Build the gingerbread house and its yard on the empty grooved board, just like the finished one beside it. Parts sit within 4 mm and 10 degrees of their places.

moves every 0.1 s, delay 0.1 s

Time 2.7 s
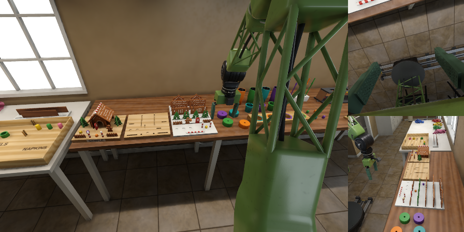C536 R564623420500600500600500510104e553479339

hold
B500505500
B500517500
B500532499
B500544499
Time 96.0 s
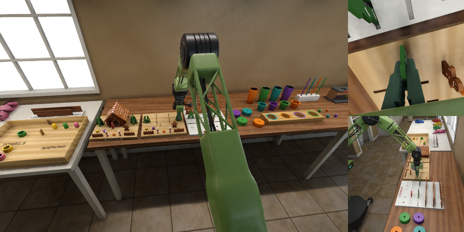C536 R510680487500600500510500401006e522536406

hold
hold
hold
hold
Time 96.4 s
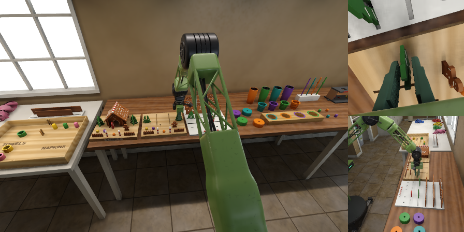C536 R510680487500600500510500401022e522536406

hold
hold
hold
hold
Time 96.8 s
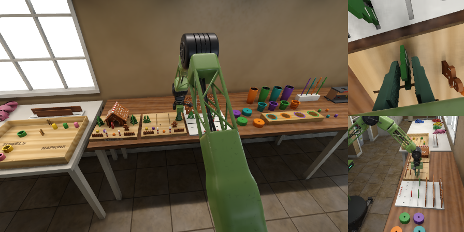C536 R510680487500600500510500401022e522536406

hold
hold
hold
hold
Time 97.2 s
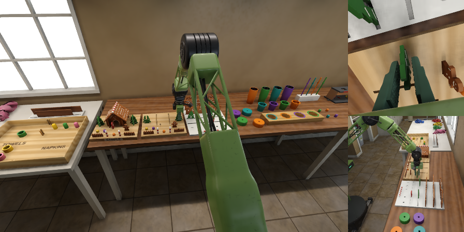C536 R510680487500600500510500401022e522536406

R500493500
R500485500
R500476500
R502472501
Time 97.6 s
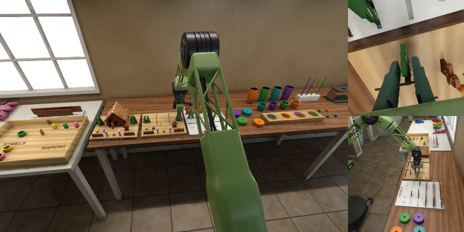C536 R510677487500600500510500401022e522534404

R511470505
R522473509
R533485514
R540497516
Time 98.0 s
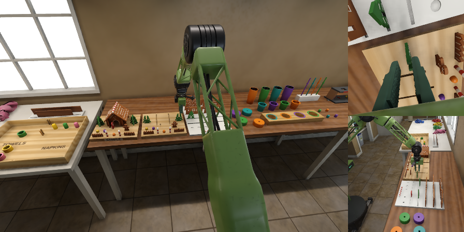C536 R514665489500600500510500400022e526529401

R539505517
R534506514
R527506511
R522508509
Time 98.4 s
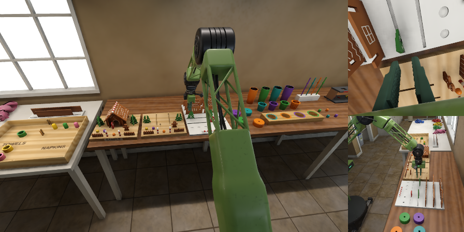C536 R530665496500600500510500401022e536532404

R515507506
R509506504
R503504502
hold
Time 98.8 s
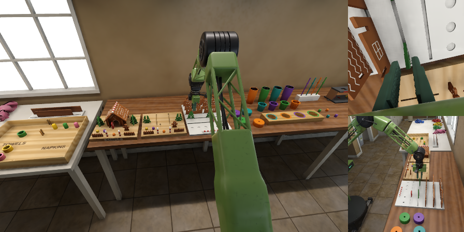C536 R537668499500600500510500401022e540535407

hold
R500506500
R500513499
R500521499
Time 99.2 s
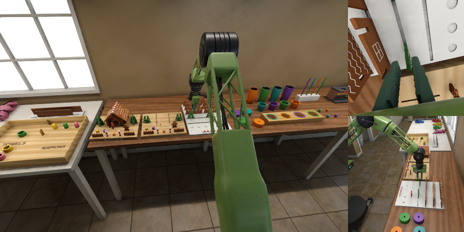C536 R538669499500600500510500401022e540536407

R500525500
R500525501
R500522500
R500516499
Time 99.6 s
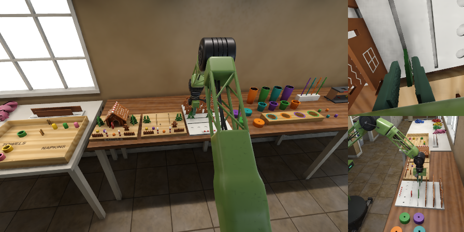C536 R538679499500600500510500401022e540541410

R500512500
hold
R500502500
R500500499500500500478
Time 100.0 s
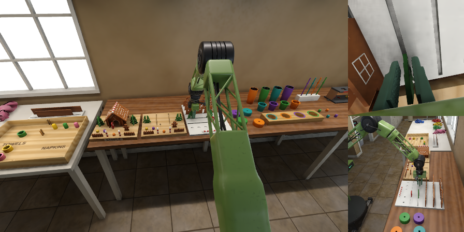C536 R538685499500600500510500401022e540544412

hold
R500500500
hold
hold
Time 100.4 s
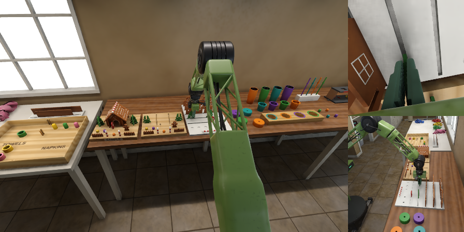C536 R538685498500600500510500401007e540544412

hold
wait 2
R500493500
R500484500
R499474500
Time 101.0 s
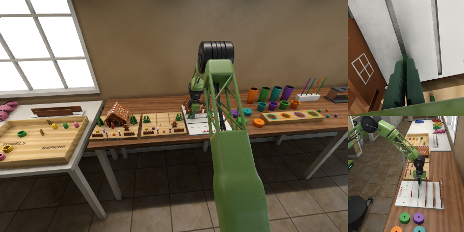C536 R538684498500600500510500401006e540544412

R496468500500499500500
R490462498500493500500
R483460497500486500500
R475465496500482500500
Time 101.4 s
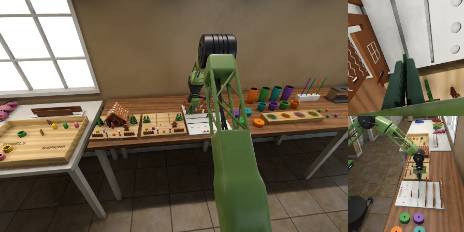C536 R536670498500600500514500401006e539536407

R469473496500482500500
R466481495500482500500
R464487495500481500500
R464492495500481500500
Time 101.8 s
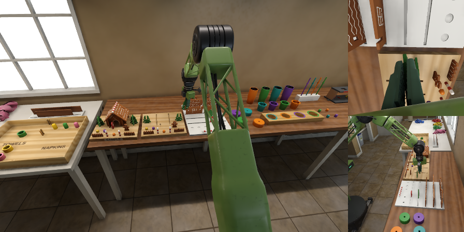C536 R523658496500600500540500408006e531529401

R464495494500482500500
R465498494499482501500
R465500495499481501500
R466502495500481500500
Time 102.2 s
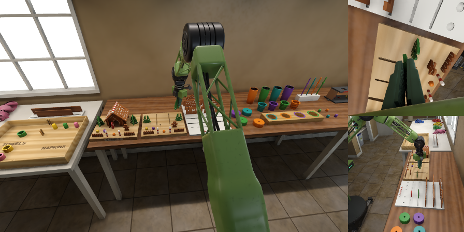C536 R508655494500600500564500423006e523528399

R466501494501482500500
R465501494500482500500
R465502495500482500500
R465502495500482500500
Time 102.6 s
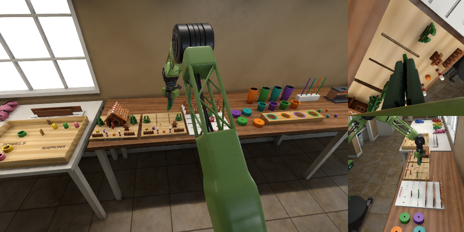C536 R493656492500600500583500444006e514528398

R465501494500482500500
R464501494500481501500
R463502495500481501500
R462502495500482500500
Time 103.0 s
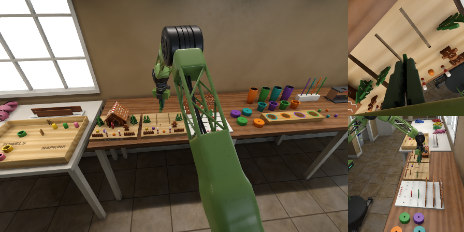C536 R477657489500600500595500469006e505530397

R462502494500483500500
R464503494500484500500
R467504495500485500500
R471505495500488500500
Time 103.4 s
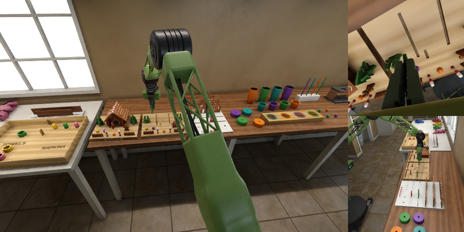C536 R461657487500600500600500494006e495532396

R477505496500491500500
R485506497500494501500
R492507499
R497504500500499500500
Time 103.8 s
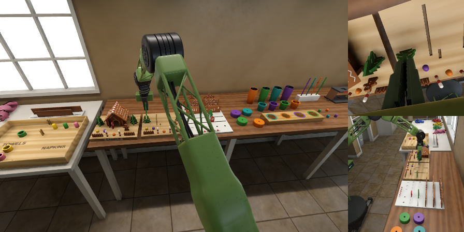C536 R451660486500600500600500509006e489535395

hold
hold
hold
R500501500
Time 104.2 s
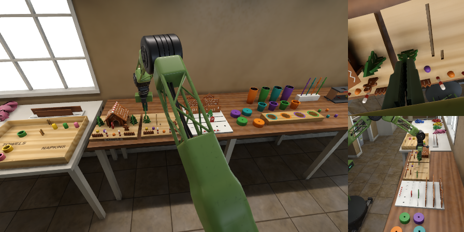C536 R450661486500600500599500510006e488536396

hold
R500501500
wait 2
R500501500
R500503500
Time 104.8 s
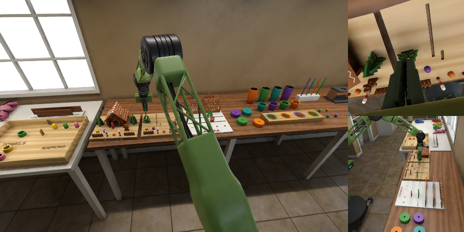C536 R450661486500600500599500510006e488536396

R500511500
R500519500
R500522500
R500519499
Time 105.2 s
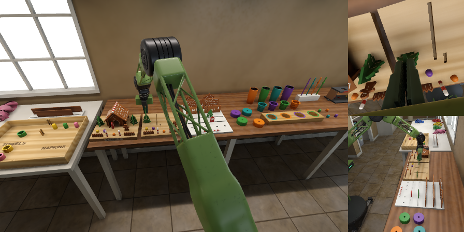C536 R450667486500600500599500510006e488538397

R500514499
R500511500
hold
R500501500
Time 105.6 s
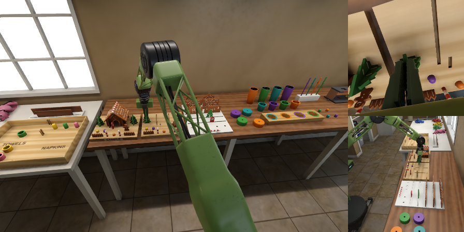C536 R450673485500600500599500510006e487541399

hold
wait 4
R500499500
hold
hold
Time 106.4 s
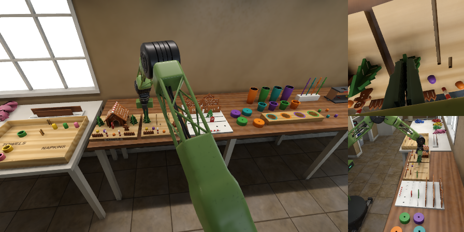C536 R450673485500600500599500510006e487542399

hold
R500505500
R500511500
R500514500
R500512500
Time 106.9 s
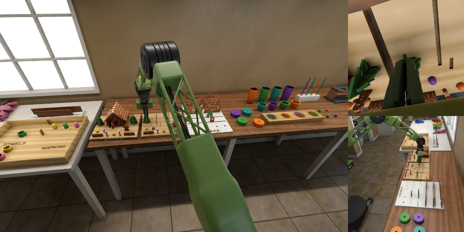C536 R450675485500600500599500510006e487543400

R500509500
R500507501
hold
R500501500
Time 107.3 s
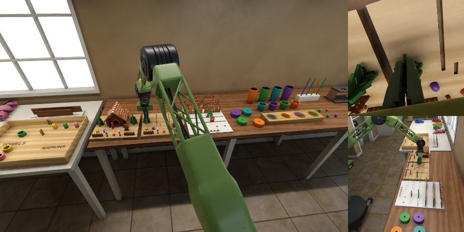C536 R450679486500600500599500510006e486545401

hold
hold
R500500500500500500516
hold
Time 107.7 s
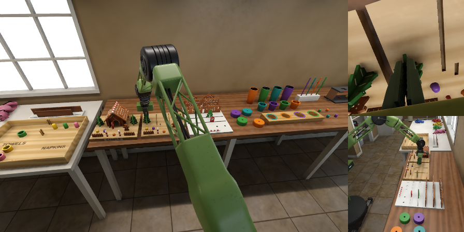C536 R450679486500600500599500510006e486545401

hold
hold
hold
hold
R500492500
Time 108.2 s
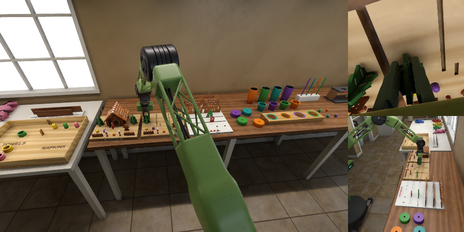C536 R450679486500600500599500510022e486545401

R500482500
R500471500
R502465500500501500500
R515465502500504500500
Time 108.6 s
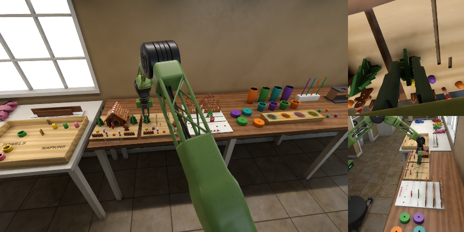C536 R450671486500600500600500510022e487541399

R531470504500509500500
R545482507500513500500
R552492507500516500500
R555500508499519500500
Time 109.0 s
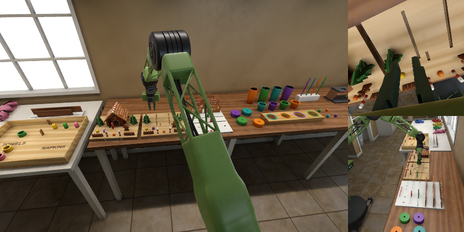C536 R465660488500600501600500495022e495533396

R554502508499520500500
R552503508500519500500
R551503507500519500500
R550503507500519499500
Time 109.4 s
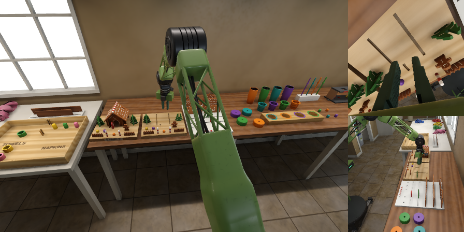C536 R488661491500600500594500466022e509531399

R549503507500519499500
R548502506500519500500
R548502507500520500500
R548503507500520500500
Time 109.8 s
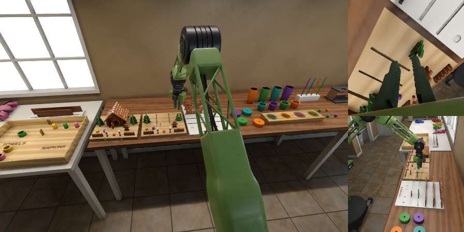C536 R509662493500600500581500441022e522530401

R547504507500519500500
R548503507500519500500
R548503507500519499500
R550503507500519499500
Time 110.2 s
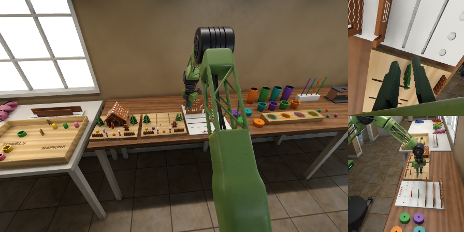C536 R530663496500600500560500420022e534531403

R551504507500519500500
R552504507500519500500
R552503508500519500500
R549504507500517500500
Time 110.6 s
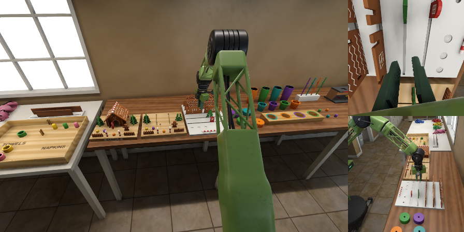C536 R552665499500600500535500406022e547533405

R545505506500515500500
R537505505500512499500
R530505505500509499500
R520506504500505500500
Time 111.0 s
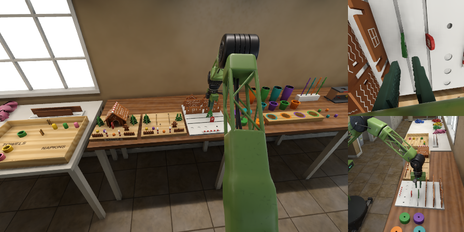C536 R570667501500600500514500401022e559537407

R514505502501503500500
hold
R501501500
R500500500
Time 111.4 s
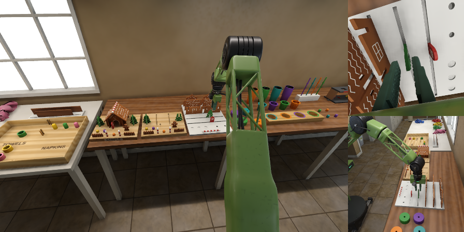C536 R575668502500600500510500401022e563539408

hold
R500501500
R500506500
R500513501
R500520501
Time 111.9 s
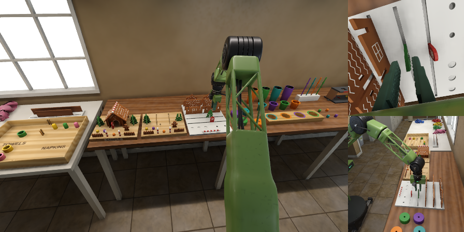C536 R575669502500600500510500401022e563540408

R500525500
R500525500
R500522500
R500517500
